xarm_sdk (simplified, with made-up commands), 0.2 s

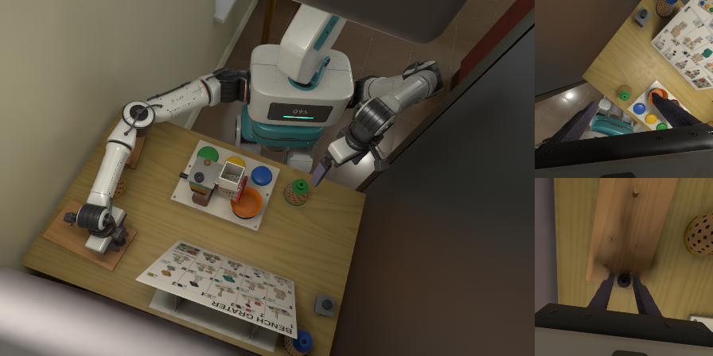R 521 -564 28, 0 0 -100, -94 35 0, 43. L 400 60 359, 0 0 -100, 50 -87 0, 128. Base. Camera 790 -242 1171, -40 13 -91, 2 99 13
right.set_servo_cartesian([520.9, -564.4, 28.3, 179.8, 0.0, -110.6])
right.set_gripper_position(288)
left.set_servo_cartesian([400.4, 60.2, 358.7, 180.0, 0.1, 30.1])
left.set_gripper_position(850)
base.move(0.0, 0.0, 0.0)

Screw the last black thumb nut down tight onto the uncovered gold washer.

right.set_servo_cartesian([520.9, -564.4, 26.3, 179.9, 0.0, -110.6])
left.set_servo_cartesian([400.3, 60.3, 358.8, 179.9, 0.1, 30.1])
base.move(-0.2, 0.0, 0.0)
